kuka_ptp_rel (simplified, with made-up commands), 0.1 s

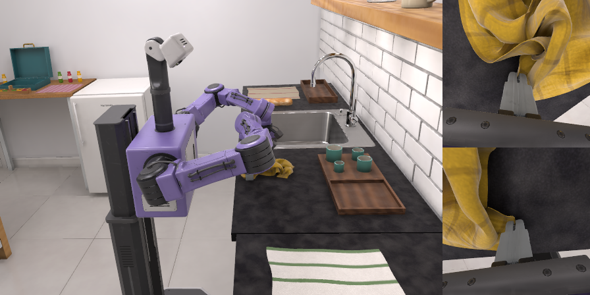R joints 107 5 86 106 -44 -99 -54, 326 93 13, 0 2 -100, 6 -100 -2, 2. L joints 120 71 69 130 -43 -109 -149, 385 244 14, -1 -1 -100, -88 -48 1, 2. Torso joints 621. Base. Camera 341 -1221 680, -8 92 -38, 100 6 -5

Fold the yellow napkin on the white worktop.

R: GRIP(0.4)
L: GRIP(0.0)
